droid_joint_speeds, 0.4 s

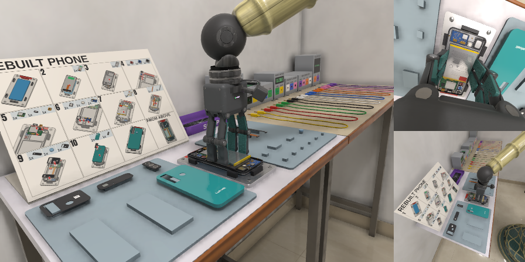R joints 143 24 37 105 -45 -62 47, 710 -122 922, 0 0 -100, 3 100 0, 58. Torso joints 443. Camera 370 319 1140, 67 -69 -29, -73 -68 -7

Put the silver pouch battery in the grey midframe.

[0.00, 0.00, -0.01, 0.00, 0.00, 0.01, 0.00, 0.50, 0.000]
